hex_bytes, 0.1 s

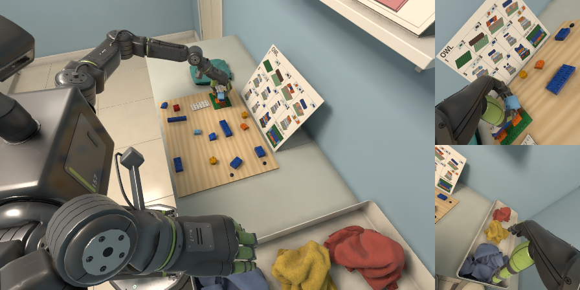R -21 406 86, 0 100 0, 99 0 16, 96, tips 15 -12 123, 21 106 124, 4 106 125, -13 107 122, -28 104 102. L -4 711 841, 1 100 0, -100 1 0, 26, tips 15 -26 124, 24 -67 125, 6 -67 125, -10 -42 56, -22 -42 51. Base. Camera 820, -2 80 60, 100 3 0

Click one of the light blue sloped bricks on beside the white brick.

8008008008008008000008008008008008008008008008008008008008008008007BC7E98087F3808703E39800800800800800800800800800800800800800800800800800800
